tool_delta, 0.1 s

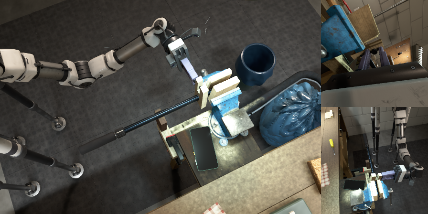R 104 796 355, 42 -15 -89, -23 -97 6, 26. Camera 955, 0 95 31, 100 0 0

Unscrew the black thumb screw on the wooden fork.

R500500500500500502500
